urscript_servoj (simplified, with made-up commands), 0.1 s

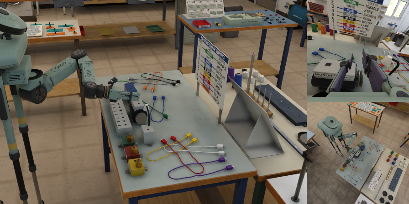R joints -49 102 86 137 -24 -88 72, 768 -108 169, 97 2 -22, 7 -98 20, 26. Torso joints 580. Base. Camera 565 -1769 1060, 15 86 -49, 99 -17 1
servoj([-0.8624, 1.7881, 1.4997, 2.3997, -0.4214, -1.5324, 1.2518])
rq_move(200)
set_torso([0.580])
set_base([0.000, 0.000, 0.0000])

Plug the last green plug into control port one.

servoj([-0.8657, 1.7878, 1.4983, 2.4024, -0.4198, -1.5317, 1.2509])
set_base([0.012, -0.023, 0.0004])
